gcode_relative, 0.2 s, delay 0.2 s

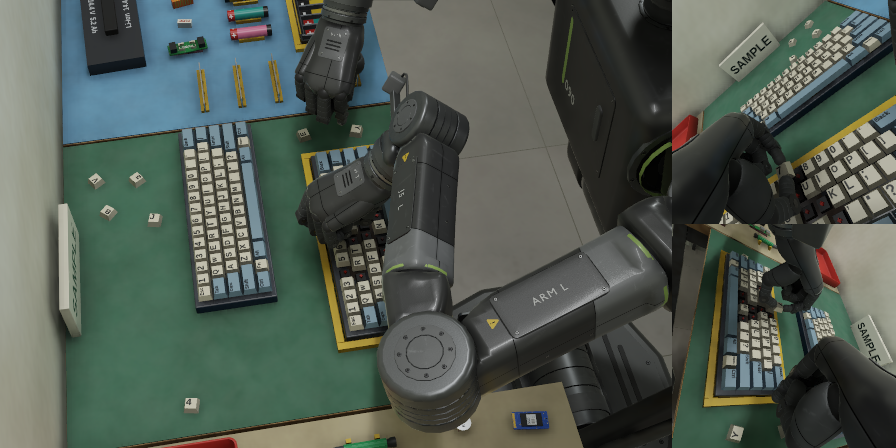R 350 -165 74, 0 0 -100, 50 87 0, 0, tips 21 44 80, 18 48 124, 6 44 74, -10 41 66, -23 39 60. L 382 0 44, 0 0 -100, -100 0 0, 5, tips 17 -32 106, 18 -60 108, 6 -44 72, -10 -40 64, -21 -40 58. Base. Camera 499 738 1115, -9 -57 -82, -99 17 -1

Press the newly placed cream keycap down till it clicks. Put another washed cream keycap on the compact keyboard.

T2 G91 G1 X-0.2 Y-0.8 Z-10.8 A0.0 B0.0 C0.0 S3.9
